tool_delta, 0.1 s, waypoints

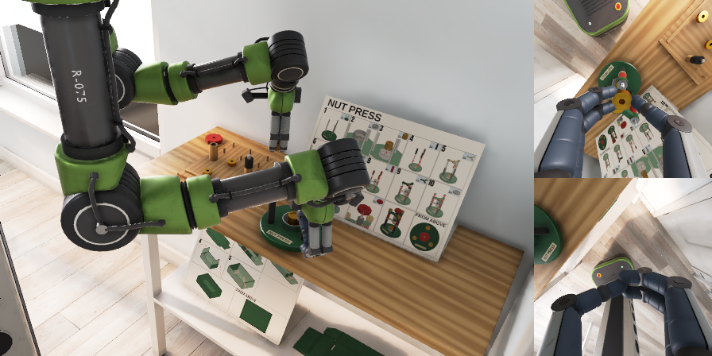R 118 594 676, 0 100 1, 26 0 -97, 0, tips 0 -4 128, 12 4 130, -12 5 130. L 57 520 950, 0 100 0, -3 0 100, 18, tips 0 18 145, 12 -17 146, -12 -16 146. Base. Camera 770, 4 55 84, 100 -7 0

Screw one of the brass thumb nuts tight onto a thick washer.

R500500500499499499500t500500500i500499500m500499500 L500500506500500500486t500486495i500512495m500510496 B500500500
